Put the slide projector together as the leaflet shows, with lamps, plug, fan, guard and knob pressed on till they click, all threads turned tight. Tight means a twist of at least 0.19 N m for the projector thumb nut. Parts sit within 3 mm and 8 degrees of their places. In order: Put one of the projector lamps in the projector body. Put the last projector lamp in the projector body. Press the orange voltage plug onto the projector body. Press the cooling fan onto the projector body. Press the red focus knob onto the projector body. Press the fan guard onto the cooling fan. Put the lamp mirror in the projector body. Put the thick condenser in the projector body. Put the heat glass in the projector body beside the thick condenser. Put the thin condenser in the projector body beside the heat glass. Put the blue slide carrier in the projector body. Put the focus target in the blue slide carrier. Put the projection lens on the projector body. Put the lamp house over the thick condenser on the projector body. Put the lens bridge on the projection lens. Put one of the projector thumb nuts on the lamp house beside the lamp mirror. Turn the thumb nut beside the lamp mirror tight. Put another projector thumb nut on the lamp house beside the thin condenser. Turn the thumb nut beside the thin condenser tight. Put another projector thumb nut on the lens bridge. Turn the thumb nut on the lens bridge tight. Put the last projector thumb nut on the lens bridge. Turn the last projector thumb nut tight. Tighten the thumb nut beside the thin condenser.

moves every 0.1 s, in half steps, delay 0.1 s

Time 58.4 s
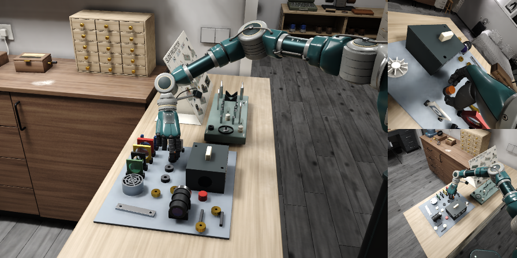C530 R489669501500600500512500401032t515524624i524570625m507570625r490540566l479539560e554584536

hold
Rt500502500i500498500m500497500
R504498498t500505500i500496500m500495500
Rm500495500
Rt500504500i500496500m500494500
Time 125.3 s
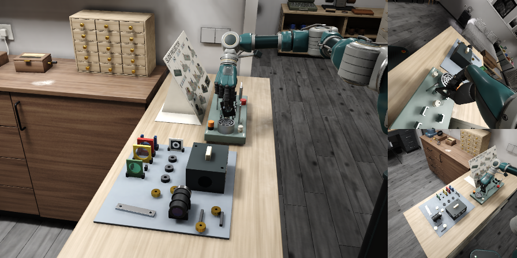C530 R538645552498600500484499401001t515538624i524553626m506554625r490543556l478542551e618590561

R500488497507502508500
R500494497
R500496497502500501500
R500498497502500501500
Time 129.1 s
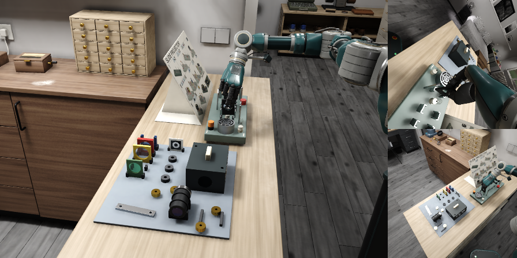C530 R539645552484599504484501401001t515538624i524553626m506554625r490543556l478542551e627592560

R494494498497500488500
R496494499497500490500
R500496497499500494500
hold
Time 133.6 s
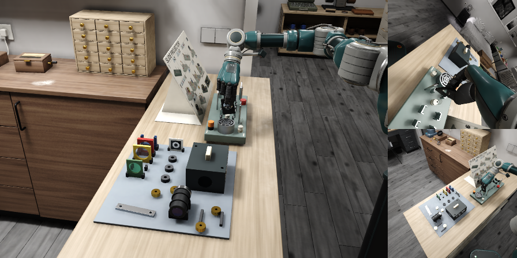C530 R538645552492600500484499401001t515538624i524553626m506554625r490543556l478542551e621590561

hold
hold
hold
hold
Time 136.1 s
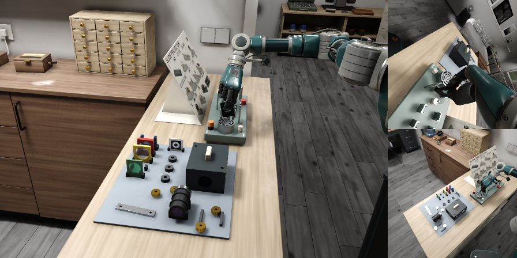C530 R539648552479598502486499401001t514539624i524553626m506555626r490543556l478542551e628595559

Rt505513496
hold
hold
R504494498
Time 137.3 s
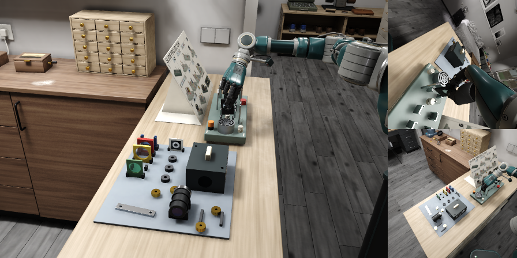C530 R539646552470596498483492402001t515538624i524553626m506555626r490543556l478542551e631598558

R500498497500500503500
hold
R500500497500500500500
hold
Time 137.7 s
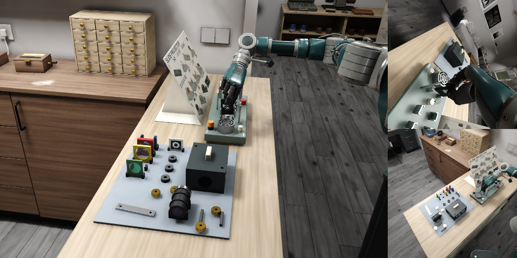C530 R539646552469595498483492402001t515538624i524553626m506555626r490543556l478542551e632598558

hold
hold
R499500494
R499504494
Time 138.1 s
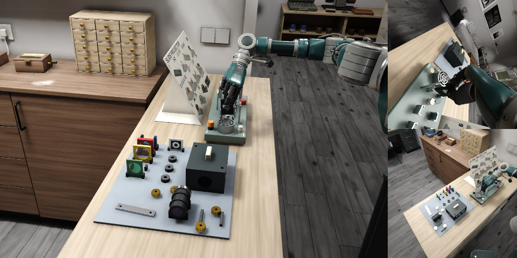C530 R539646552470595497483492402001t515538624i524553626m506555626r490543556l478542551e632598558

R501504496500502497500
hold
R501500496500500500500
hold
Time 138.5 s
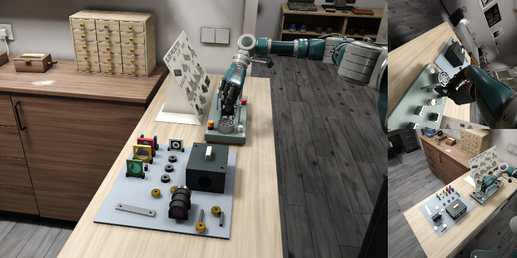C530 R539647552471596497482492402001t515538624i524553626m506555626r490543556l478542551e632598558

hold
hold
R498502496501500498500t505514495i498491496
R498504496501500496500
R500506497
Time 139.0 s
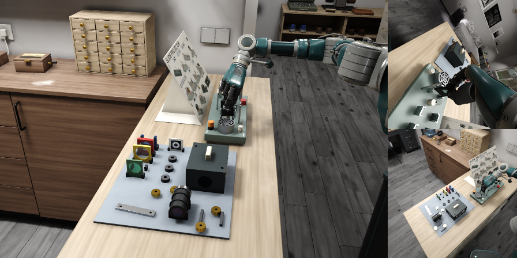C530 R539648552472596497482492402001t516538624i525553626m506555625r490543556l478542551e631598558

R500506497
R500504497
R498502499
R497502498
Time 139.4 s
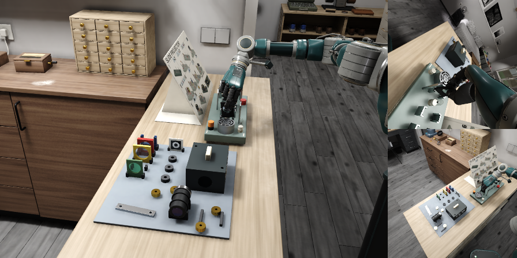C530 R538648552472596497482492402001t516538624i525553626m506555625r490543556l478542551e630598558

R494502498
R494502498
R497502498
R498504496
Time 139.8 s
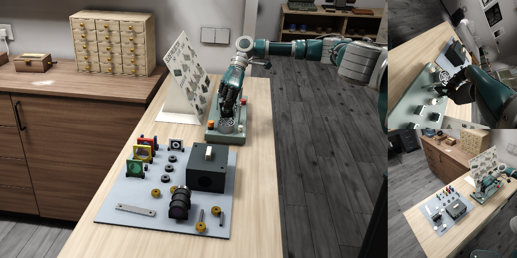C530 R537649552472596497482492402001t516538624i525553626m506555625r490543556l478542551e629598558

R500506497
R502508497502500504500
R506510495501500508500
R511512496501500511500
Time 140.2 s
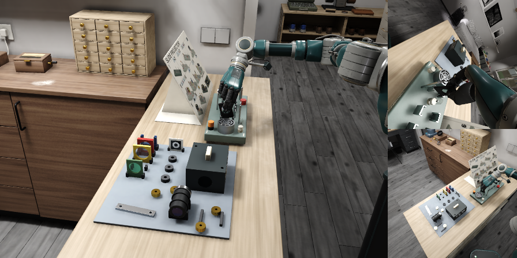C530 R537650552469595498482492402001t515538624i525553626m506555625r490543556l478542551e631600558

R515516497502500514500
R512514497501500511500
R511510496501498508500
hold
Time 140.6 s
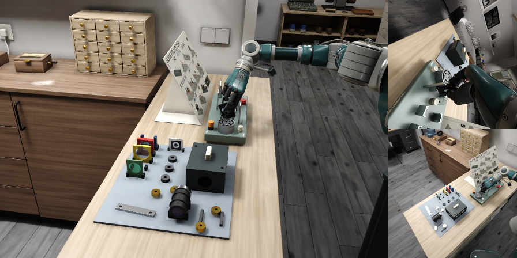C530 R539652552461592499484491402001t516538624i525553626m506554625r490543556l478542551e636603556

hold
hold
R502492497
R502482497
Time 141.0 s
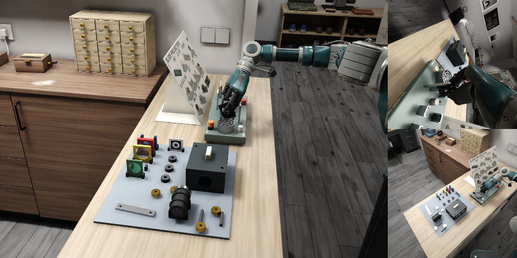C530 R540651552461592499484492402001t517537624i525553626m506554625r490543556l478542551e636603556

R501476498t502514495
R501478498
R503484502
R505492504
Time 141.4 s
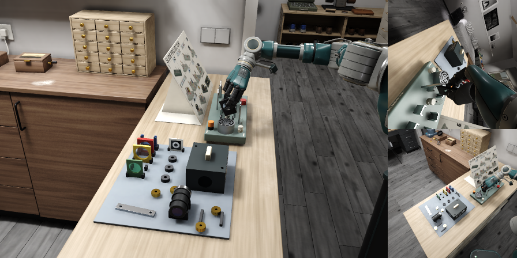C530 R540647553461592498484492402001t517537624i525553626m506554625r490543556l478542551e637601556

hold
R501498498
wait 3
R503500500
R506500499e502490501
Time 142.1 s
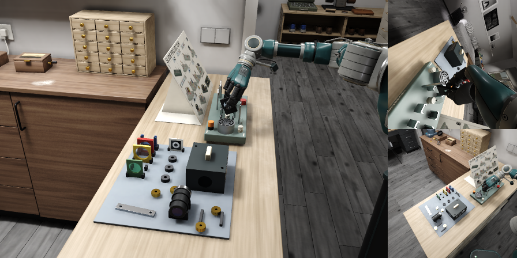C530 R541647553461592498484491402001t517537624i525553626m506554625r490543556l478542551e637601556

R508498499t501514495e505476504
R508498496e504470505
R505498496499502494500e495476506
R501496496500500490500e484482508
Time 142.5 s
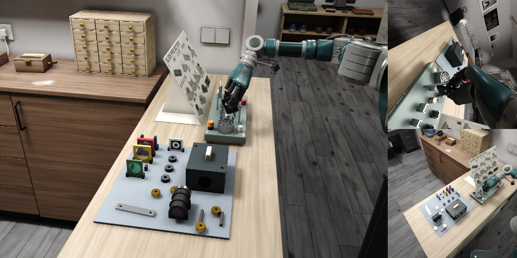C530 R542647553461592498484492402001t516537624i525553626m506554625r490543556l478542551e638596557

R500496497499500489500
R501496496499500489500
R501496496499500489500
R502494497500500487500
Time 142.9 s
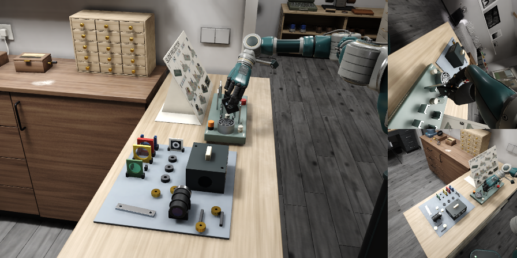C530 R542646553469595498483492402001t516537624i525553626m506554625r490543556l478542551e635593558

R502496497500500487500
R502496497497500488500
R502496497497500488500
R502496497499500489500
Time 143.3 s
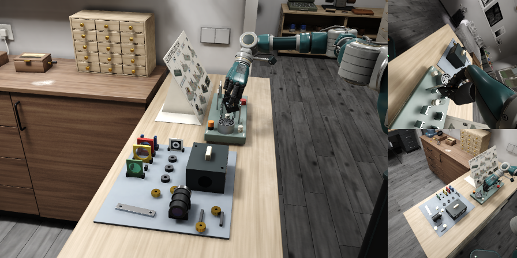C530 R543645553478598496482492402001t515537624i525553626m506554625r490543556l478542551e632590559

R504496495499500489500
R504496495499500489500
R500496497
R497498498501500496500
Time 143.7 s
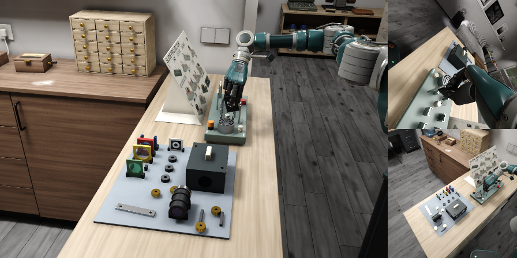C530 R543645553485599495481492402001t515537624i525553626m506554625r490543556l478542551e629588560

R492500497
R491500496
hold
R497498498
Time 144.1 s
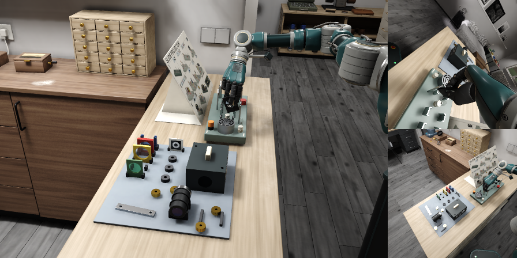C530 R542645553486599495481493402001t515537624i525553626m506554625r490543556l478542551e627588560

hold
hold
hold
R494500495500500503500t504522491i496488495m499491495l500500501
R490502497501500506500t505526488i495486494m499488494
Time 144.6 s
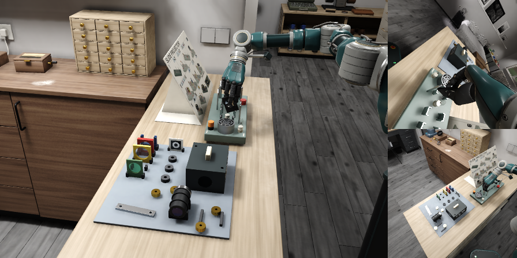C530 R541645553485599495481493402001t515537624i525553626m506554625r490543556l478542551e627588560

R491502496503500510500t505527488
R496502495501500511500i496485493l501500500
R499504494500500513500t504526489i498484493
R499504494501500511500
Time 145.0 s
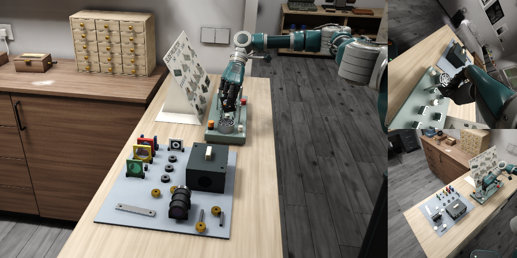C530 R540646553478597496482492402000t516538624i522554626m507553625r490543556l478542551e629591560

R499504494503500512500
R498504493503500512500
R499504494501500511500
R499504494501500511500
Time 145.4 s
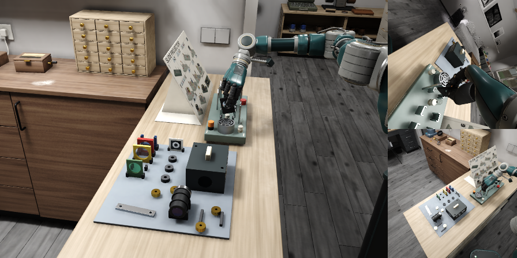C530 R539647552470595498482492402000t516538624i525552626m507553625r490543556l478542551e633594559

R499506494501500508500
R498508496501500506500
hold
R500502497
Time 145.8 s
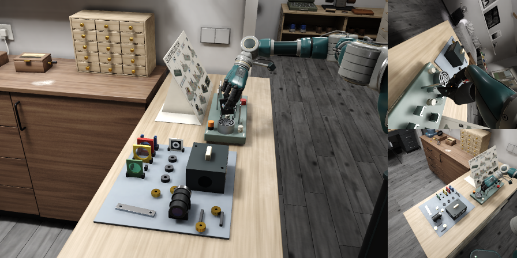C530 R539648552465594498483491402000t516538624i525552626m507553625r490543556l478542551e634596558

hold
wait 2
R502500497502498501500
R502504497502494501500
R500506497
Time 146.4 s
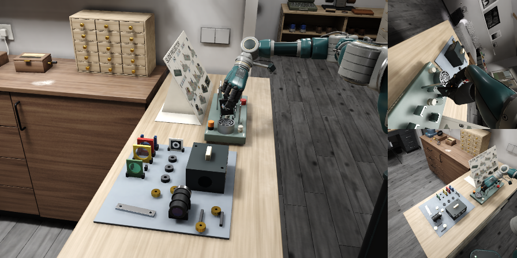C530 R539649552464593498485492401000t516538624i525552626m507553625r490543556l478542551e634596558

R500506497
R500506497
R500506497
hold
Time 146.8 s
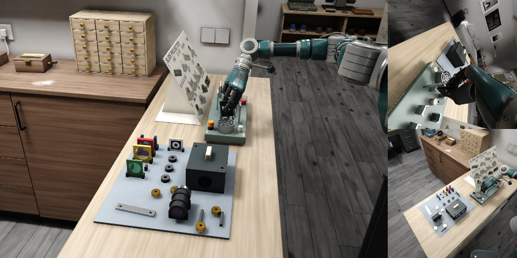C530 R539650552465593497486492401000t516538624i525552626m507553625r490543556l478542551e634597558

R497500498
R497500498
hold
hold
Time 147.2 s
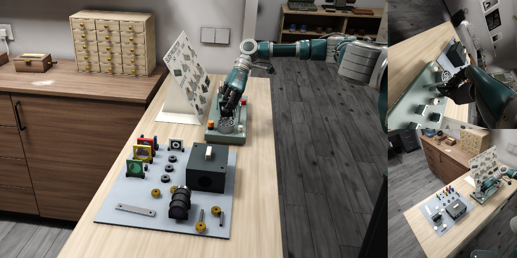C530 R539651552465593497486492401000t516538624i525552626m507553625r490543556l478542551e633597558

hold
R500500497500500503500
R500500497499498504500
R502500497500498507500
R502502497501500508500
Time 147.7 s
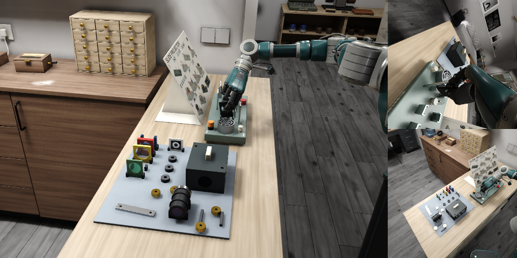C530 R539651552462592497487491401000t516538624i525552626m507554625r490543556l478542551e634598557

R504502495501500508500
R504502495501500508500
R502502497501500508500e508496499
R504504498503500510500e509482502
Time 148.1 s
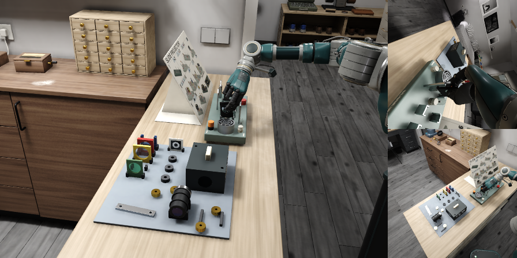C530 R540651552456590497487491401000t516538624i525552626m507554625r490543556l478542551e637599556

R505504496503500510500e506466505
R505504496501500508500e504462505
R504504498501500508500e502468504
Re500478503
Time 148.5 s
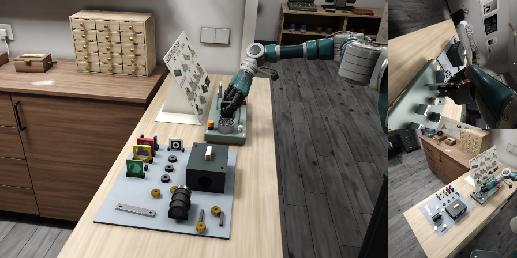C530 R540652552450587498488491401000t516538624i525552626m507554625r490543556l478542551e639592557

R501500498500500503500
hold
R500500497
hold
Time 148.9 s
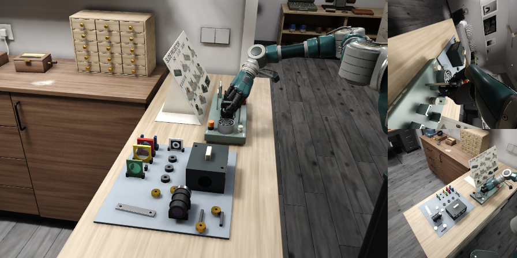C530 R540652552449586498488491401000t516538624i525552626m507553625r490543556l478542551e640591557

R501500496
R501502496503500502500e499486502
R502502494505500506500e498472503
R502504494e498472503
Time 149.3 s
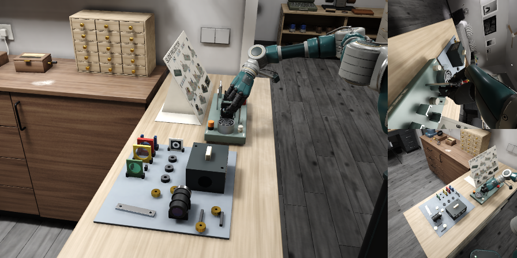C530 R541653552447585500488493401000t516538624i525552626m507554625r490543556l478542551e640587557

R502506497502502504500e496490502
R501508498e500500500
R501508498500500503500e497506500
R500508497e497508500
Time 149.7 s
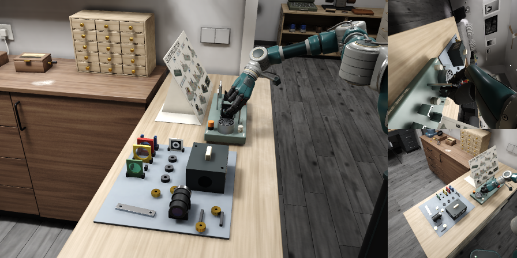C530 R541654552446584501488493401000t516538624i525552626m507553625r490543556l478542551e640586557

R500508497e497508500
R500508497e497506500
R500506497e490506503
hold
